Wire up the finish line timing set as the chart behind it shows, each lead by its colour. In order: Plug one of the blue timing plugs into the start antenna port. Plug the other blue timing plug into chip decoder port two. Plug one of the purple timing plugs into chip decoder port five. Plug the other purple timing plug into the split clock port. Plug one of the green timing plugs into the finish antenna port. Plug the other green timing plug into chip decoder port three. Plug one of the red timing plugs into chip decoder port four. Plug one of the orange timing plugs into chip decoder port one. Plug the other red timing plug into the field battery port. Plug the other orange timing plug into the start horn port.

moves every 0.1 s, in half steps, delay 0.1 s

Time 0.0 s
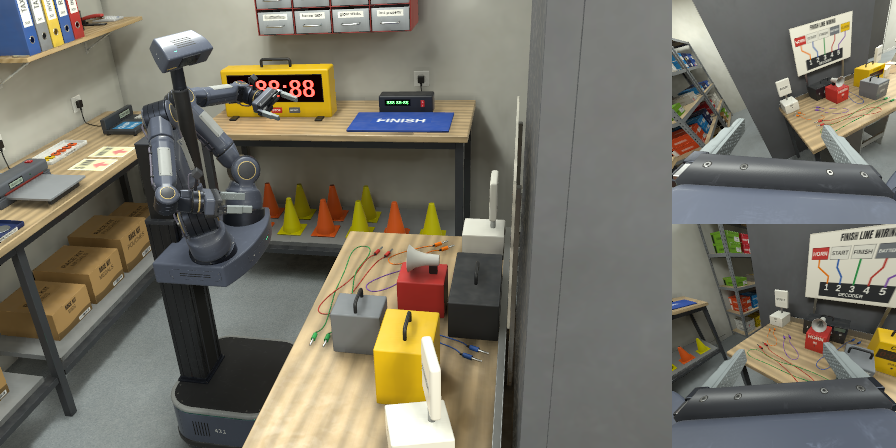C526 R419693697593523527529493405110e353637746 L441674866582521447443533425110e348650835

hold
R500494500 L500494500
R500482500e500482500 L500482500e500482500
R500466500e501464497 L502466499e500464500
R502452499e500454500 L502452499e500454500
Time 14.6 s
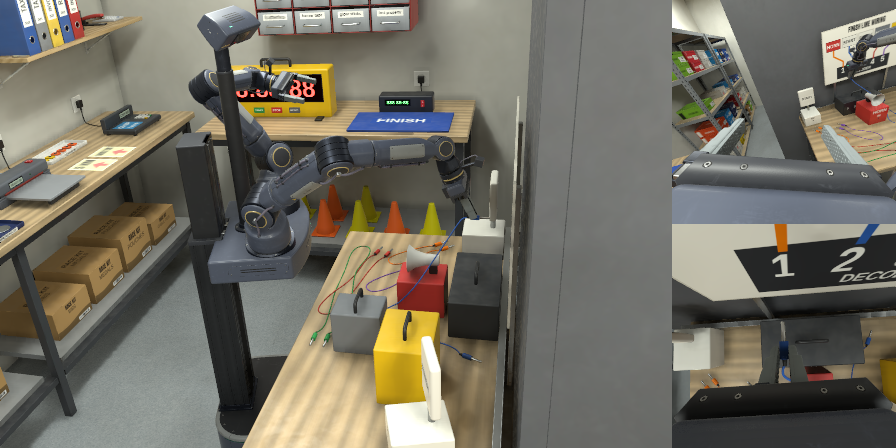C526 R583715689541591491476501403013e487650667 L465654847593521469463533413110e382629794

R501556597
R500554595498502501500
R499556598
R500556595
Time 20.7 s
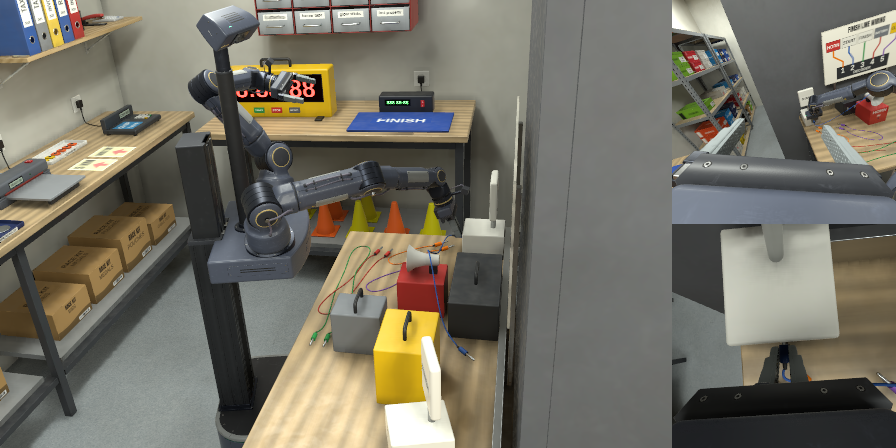C526 R588771767537592489474499403013e509693725 L464654848593521469463533413110e381629794

hold
hold
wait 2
R502496499
R496496500
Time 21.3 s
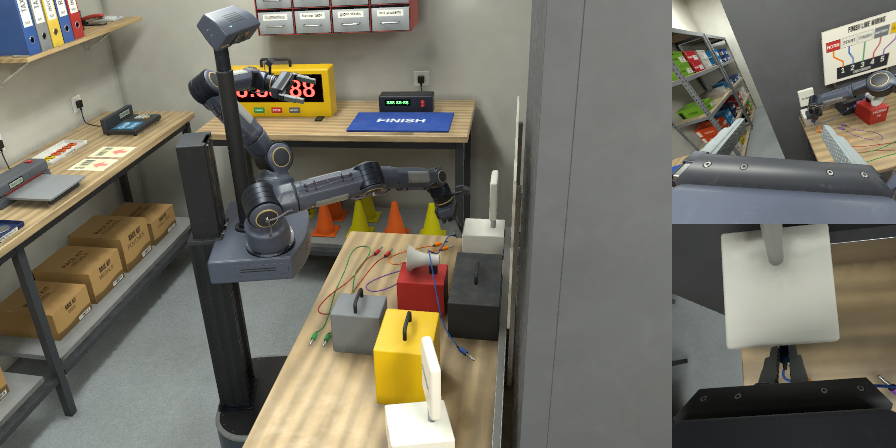C526 R588771767538592490474500403013e509693725 L465654848593521469463533413110e382629794

hold
hold
hold
R496498500500500500510
R496498500500500500508
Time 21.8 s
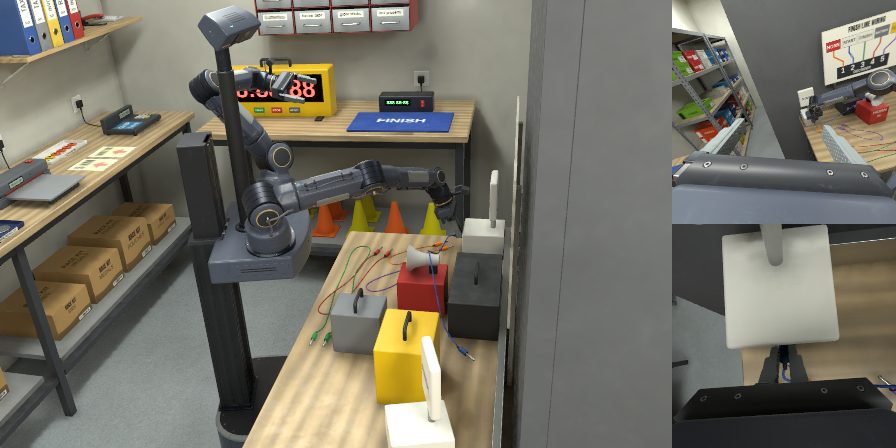C526 R588771767539591489474500403013e509692724 L465654848593521469463533413110e382629794

hold
hold
hold
R498498497
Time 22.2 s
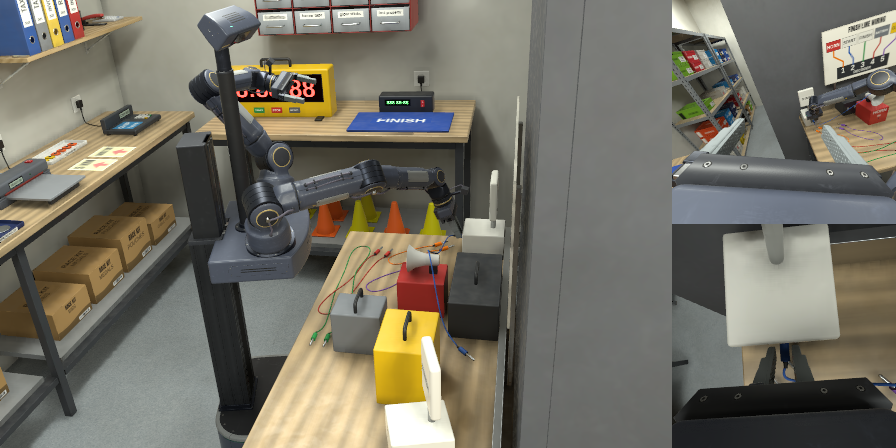C526 R588771767539591489474500403021e509691724 L465654848593521469463533413110e382629794

R496492498
R495482499
R491472501
R487462501
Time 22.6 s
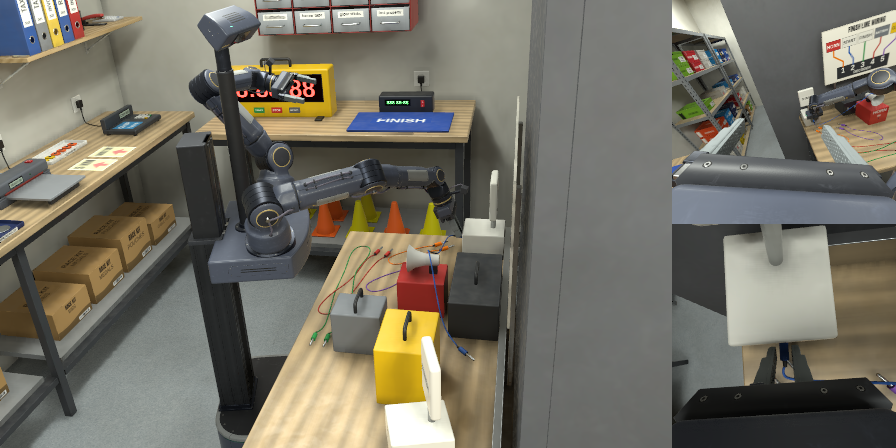C526 R587769767539591489474500403021e509689723 L465654848593521469463533413110e382629794

R483452498501500497500
R480438493499500494500e493436483
R477432484496500489540
R475428473495500480540
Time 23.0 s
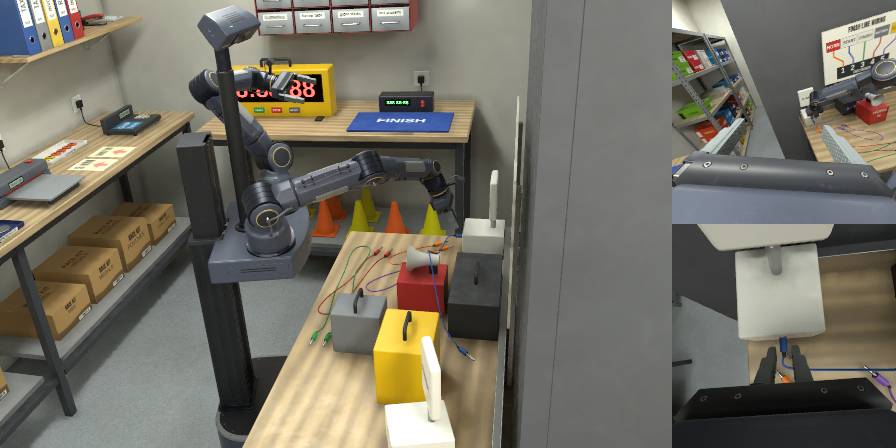C526 R584758767542590489474500403021e508676719 L465654848593521468463533413110e382629794

R476436454493500472540
R477444440490500467540
R474450427489500465534
R470450416492500466500
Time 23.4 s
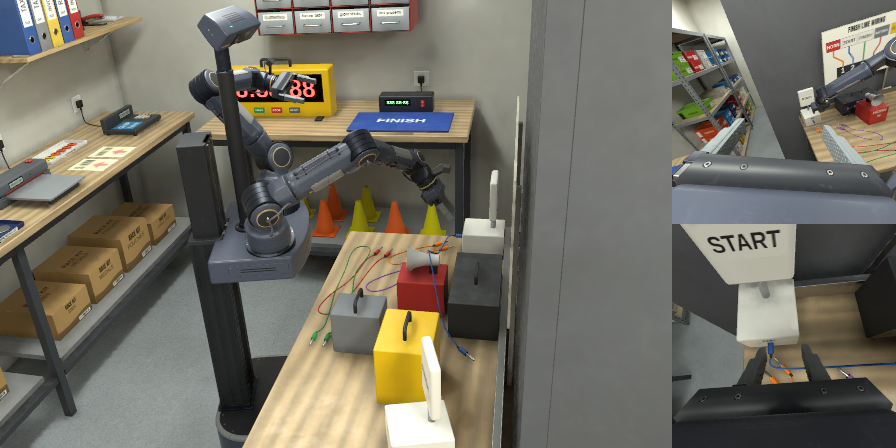C526 R579745757560578484474500403061e501657712 L465654848593521468463533413110e382629794

R466450406493500467500
R464450398494502473500
R463454401494502482500
R462456399497500490500
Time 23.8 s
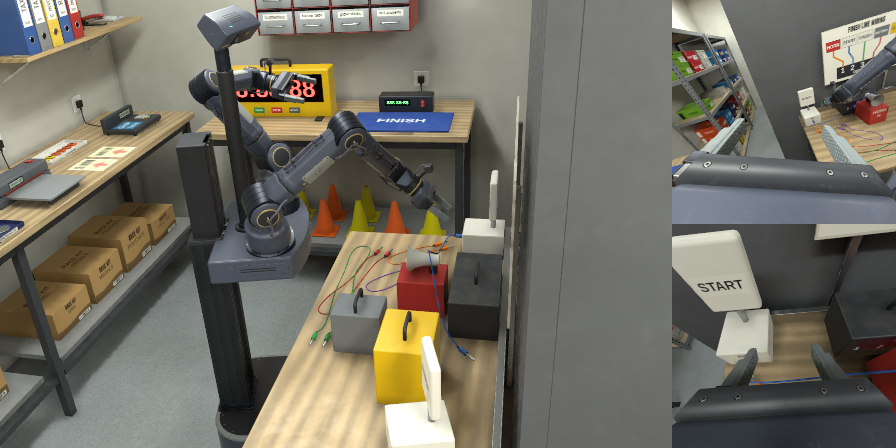C526 R572735737576562480474501403076e492643702 L465654848593521468463533413110e382629794

R462458399
R461458398499502503500
R459460401502502511500
R457462402504500519500
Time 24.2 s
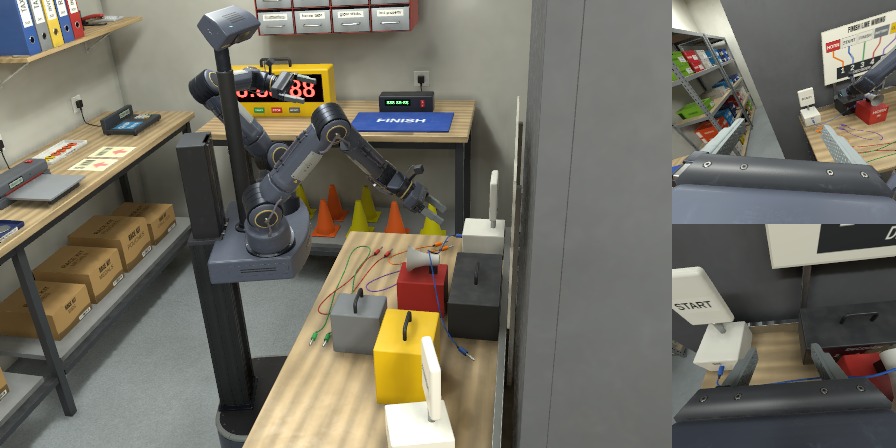C526 R564726716576561480474500403076e479633688 L465654847593521468463533413110e382629794

R456462401506500527500
R459466408509500532500
R461470416509500536500
R464476426510500538500
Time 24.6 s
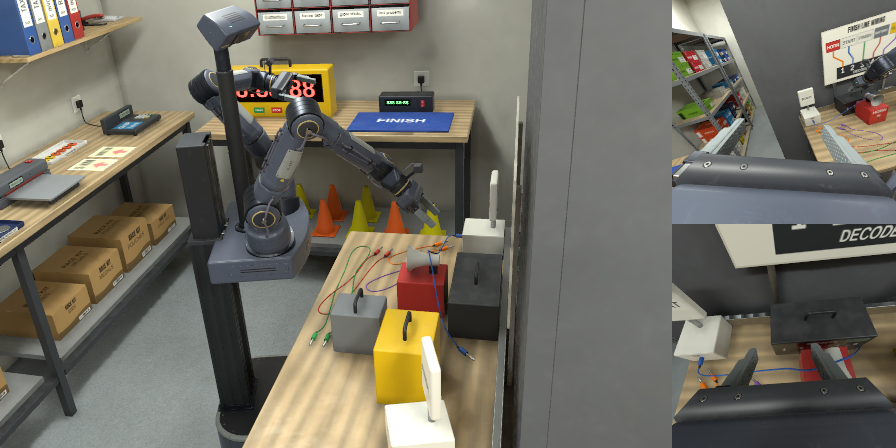C526 R556719696563576483474500403076e462626677 L465654847593521468463533413110e382629794

R466484437509500539500
R468490445510500538500
R470498453509498536500
R475508461509498532500
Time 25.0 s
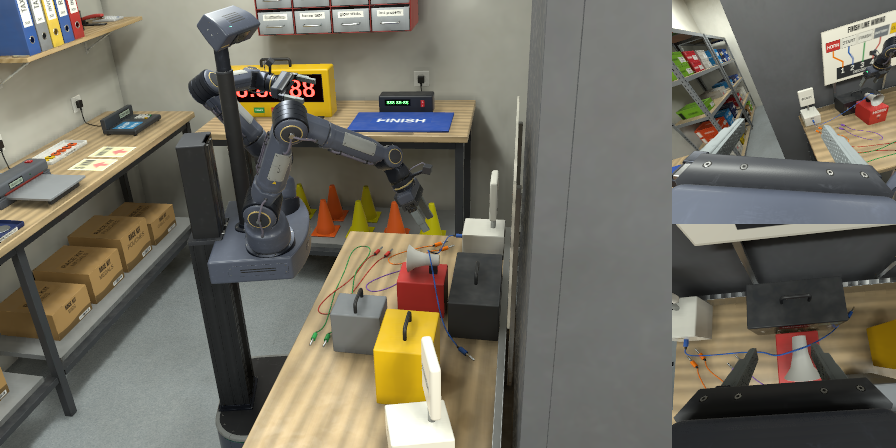C526 R549716683540591489474500403076e458627669 L465654847593521468463533413110e382629794

R481520474507500524500
R489526485504500514500
R493522492501500509500
hold
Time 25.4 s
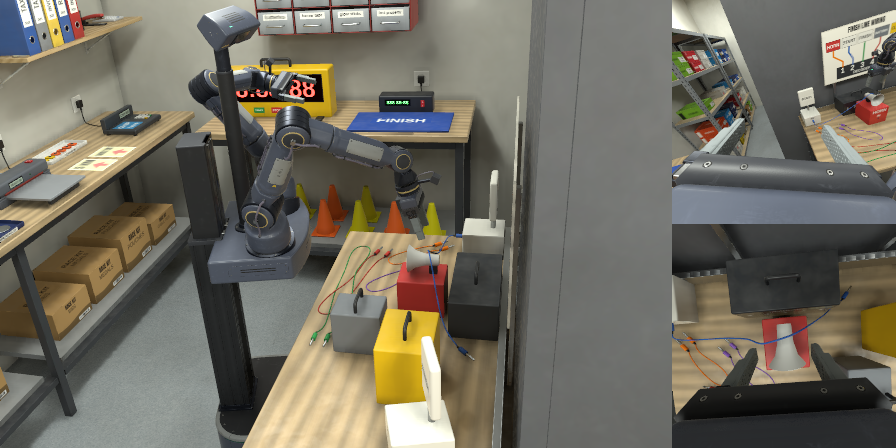C526 R546720678526596493475500403076e461630667 L465654847593521469463533413110e382629794

R497502499500500500500
hold
hold
R498516501
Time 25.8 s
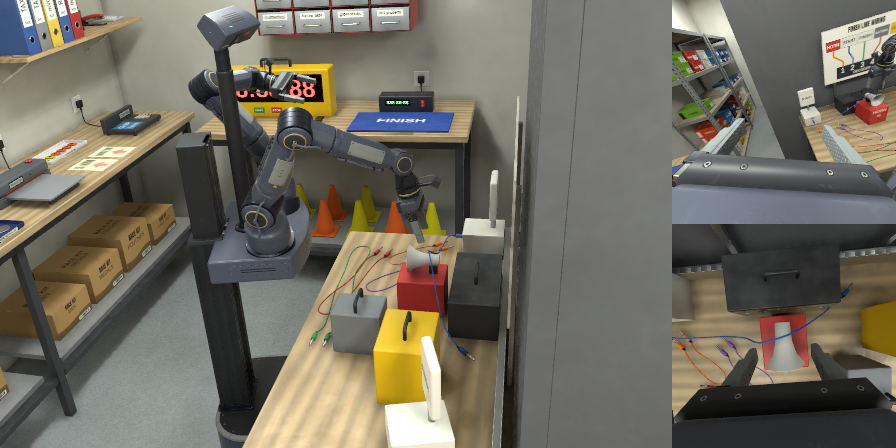C526 R545721678525596493475500403076e462630667 L465654847593521469463533413110e382629794

R495532503
R492548502
R492554502
R492558502
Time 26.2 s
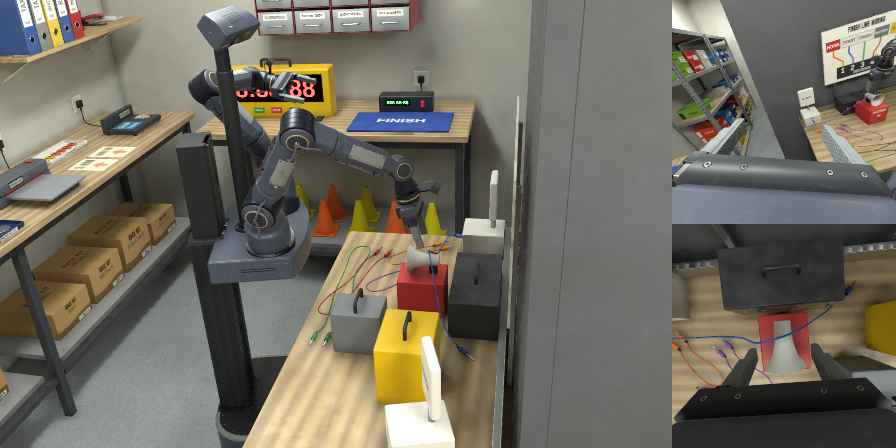C526 R544728678526596493475500403076e465632666 L465654847593521469463533413110e382629794

R493558504
R493560504
R497556502
R497546502
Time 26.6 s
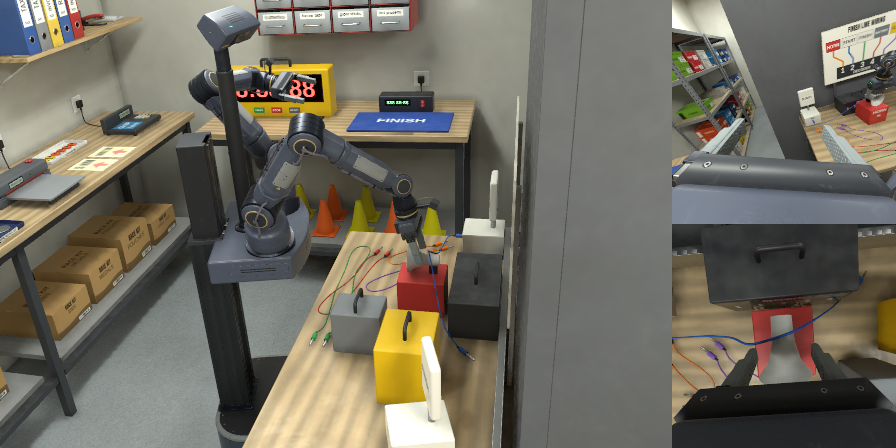C526 R543741679525597493475500403076e471635666 L465654847593521469463533413110e382629794

R500532500
R513516495
R527506491
R538498490
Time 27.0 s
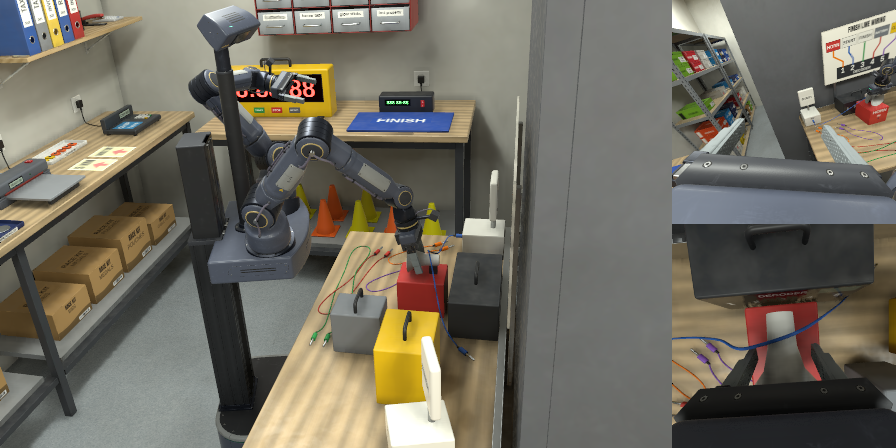C526 R545747678526596493475500403076e475638666 L465654847593521469463533413110e382629794

R541498490
R545498490
R544498488
R538498490
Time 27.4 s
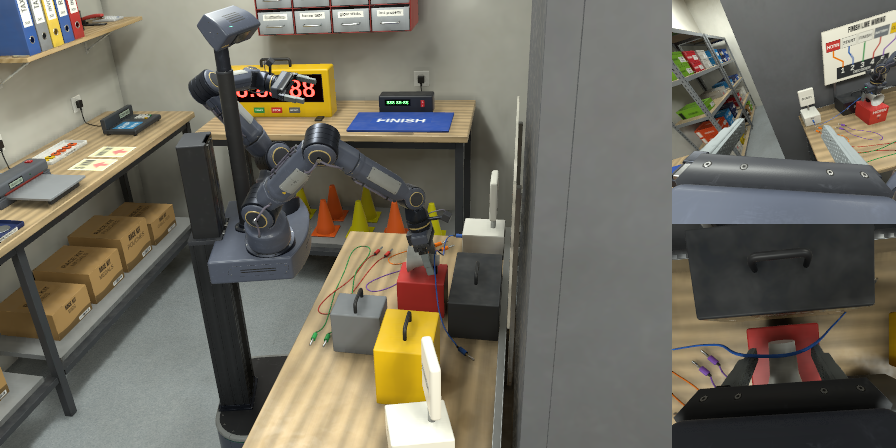C526 R554747676525597493475500403076e480643665 L465654847593521469463533413110e382629794

R528498493
R500500500
R475498505
R458496511
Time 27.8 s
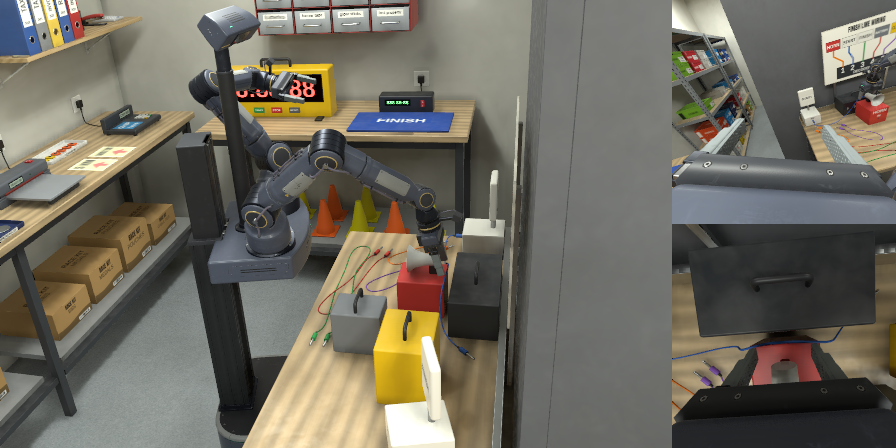C526 R557747675525597494475500403076e480644665 L465654847593521469463533413110e382629794

R451498512
R456498512
R468498509
R482498506
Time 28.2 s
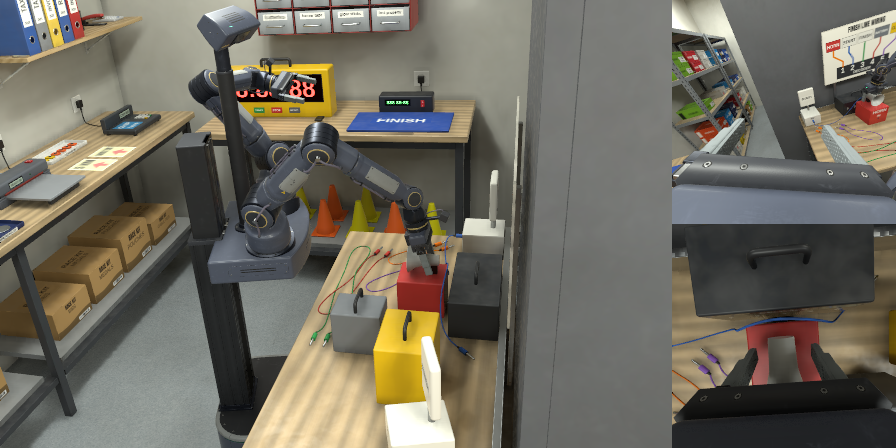C526 R549747677526596493475500403076e476639665 L465654847593521469463533413110e382629794

R492500502
hold
hold
hold
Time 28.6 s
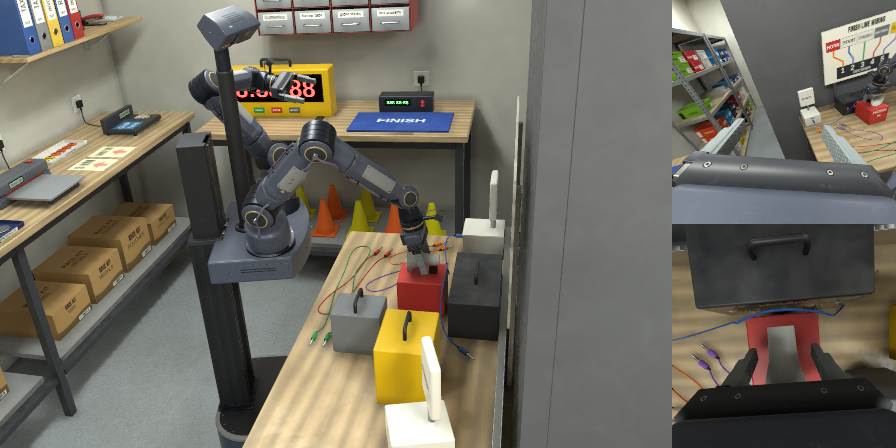C526 R547747678526596493475500403076e475639665 L465654847593521469463533413110e382629794

hold
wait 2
R501500502
hold
hold
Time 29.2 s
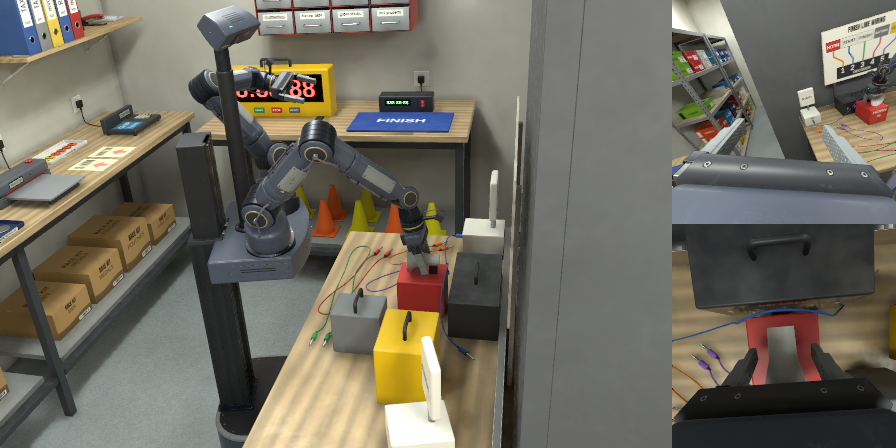C526 R548747678526596493475500403076e476639665 L465654847593521469463533413110e382629794

R497498499
R497498499500500500460
R498498501500500500460
R500498500500500500460
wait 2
R498500501500500500460
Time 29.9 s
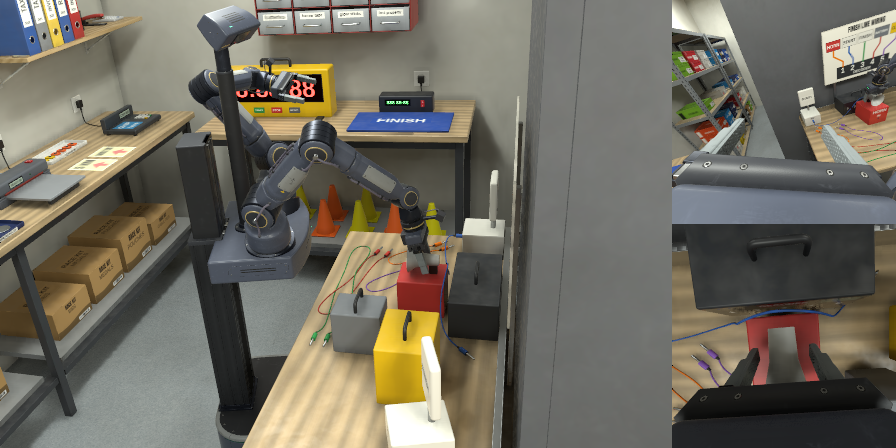C526 R548747678525596493475500403056e476639665 L465654847593521469463533413110e382629794

R498500501500500500460
R498500501500500500490
R497498499500500500490
R497494499500500500490
R497490499
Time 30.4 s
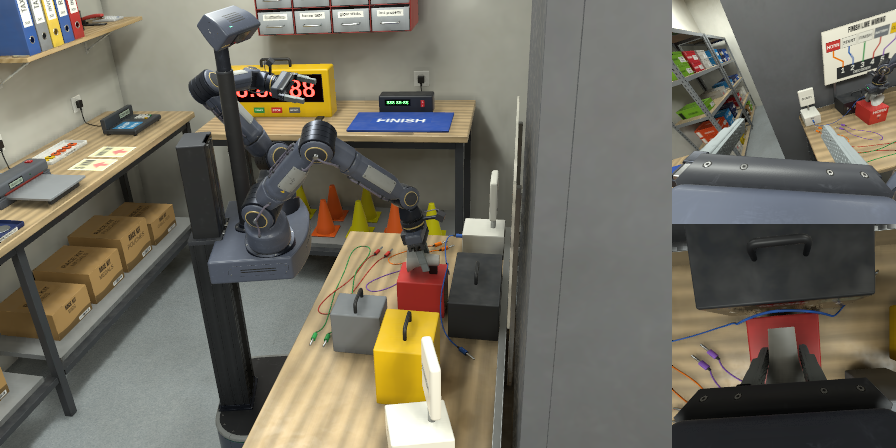C526 R548747678525597493475500403042e476639665 L465654847593521469463533413110e382629794

R498486501
R498480501
R498474501
R497472502500500500490
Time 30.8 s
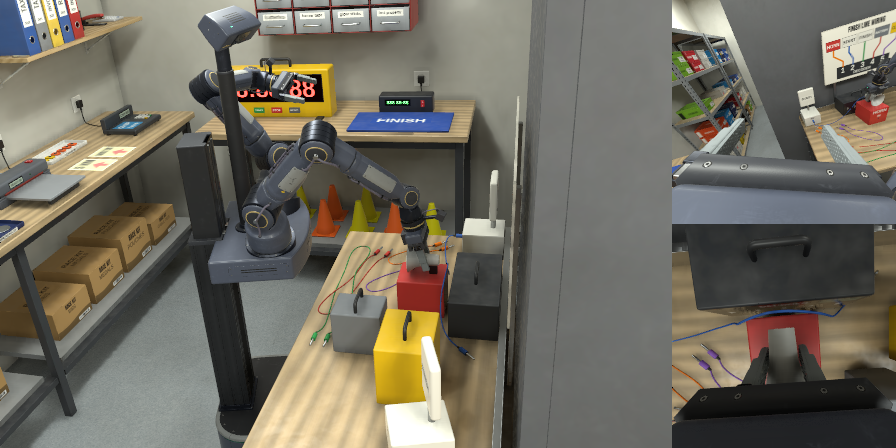C526 R548747678525597494475500403041e475639665 L465654847593521469463533413110e382629794

R498468501500500500490
R501466502499500498490
hold
R496464505
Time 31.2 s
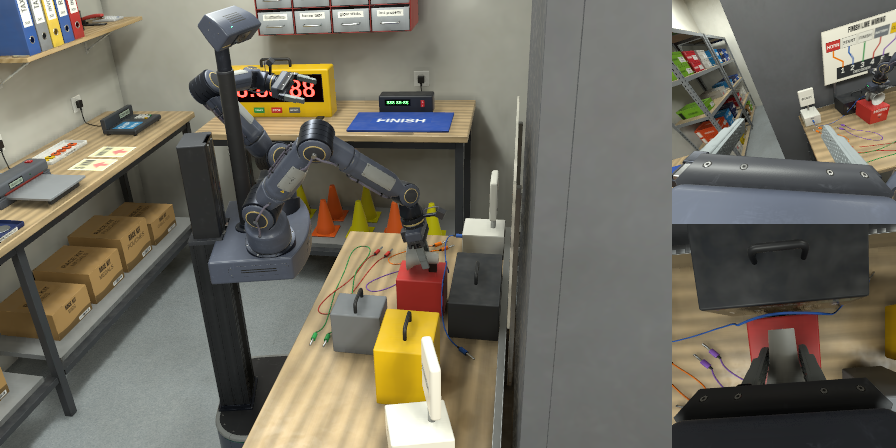C526 R548744677526596492474499403037e474638665 L465654847593521469463533413110e381629794

R492472509503500501490
R493484508501500502490
R492492507502500503490
hold
